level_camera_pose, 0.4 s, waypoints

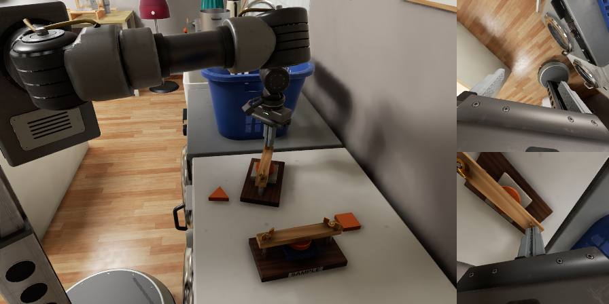R 121 497 802, 0 100 0, -71 0 71, 2. L -486 184 1271, 0 100 0, 67 0 -74, 110. Base. Camera 1450, 0 55 83, 100 1 0
R530624451500600500429500571002 L378546568500600500567500426110 B500500500

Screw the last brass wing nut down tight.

R530624451500600500522500597000 L379546568
